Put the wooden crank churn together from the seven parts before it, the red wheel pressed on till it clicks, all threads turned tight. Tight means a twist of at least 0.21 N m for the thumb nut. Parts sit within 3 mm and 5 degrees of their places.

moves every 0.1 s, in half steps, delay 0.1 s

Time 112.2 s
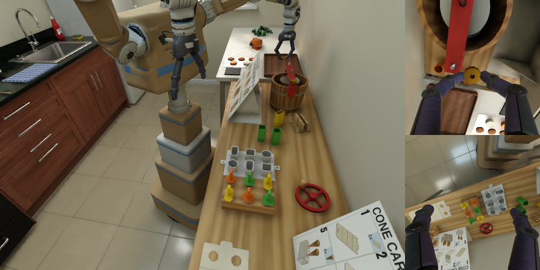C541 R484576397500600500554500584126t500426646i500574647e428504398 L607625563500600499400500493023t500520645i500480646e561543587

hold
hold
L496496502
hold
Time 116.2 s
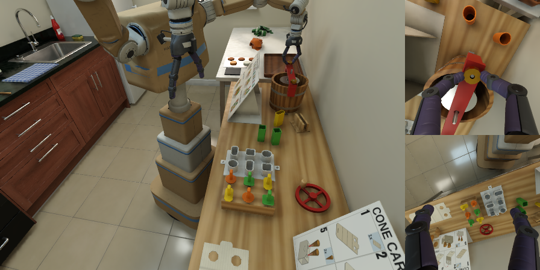C541 R483576398500600500555500583126t500426646i500574647e426504401 L617633562500600500600500509023t500520645i500480646e566547578

L496496502502620500500
L496496502500622498500e501498492
L496496502500622500500e503508494
L496496502500620500500
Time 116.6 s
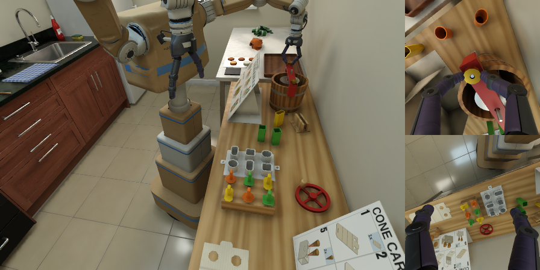C541 R483576398500600500555500583126t500426646i500574647e427504401 L617633562500600500571500429023t500520645i500480646e566546578

L498496502500620500500t500489496i500517494e503504488
L498496502500622500500t500496499i500506498
L496496500500606498500t500501500i500499500
L496496500500524498500t500503500i500497500
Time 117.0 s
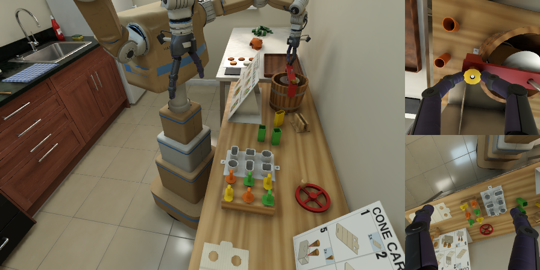C541 R483576398500600500555500583126t500426646i500574647e427504401 L617633562500600500492500400024t500521646i500480646e566547577

L498496500500436500500t500503500i500497500
L498496500500386500500
L496498500500378500500
L494498501500376500500i500499500
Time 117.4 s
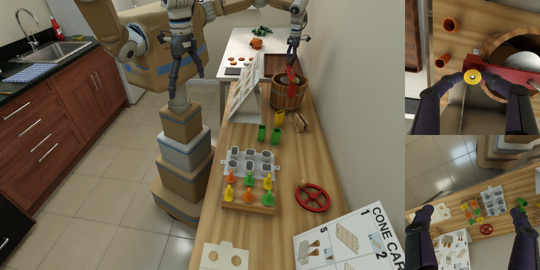C541 R483576398500600500555500583126t500426646i500574647e427504401 L617633562500600500514500401031t500524646i500477646e566548577

L494496499500380500500t500501500i500499500
L496496500500378500500i500499500
L496496500500378500500i500499500e503506494
L494496499500378500500t500501500
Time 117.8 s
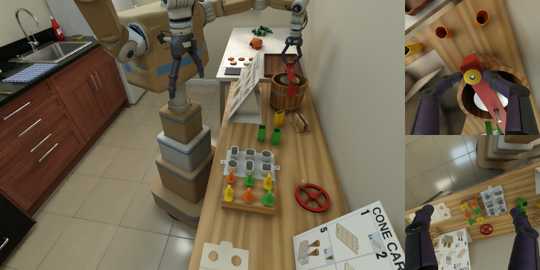C541 R483576398500600500555500583126t500426646i500574647e427504401 L617633562500600500586500448032t500525646i500476646e567551577

L494496499500378500500e501498494
L494498499500378500500
L496496500500378500500e501498490
L496496500500376500500
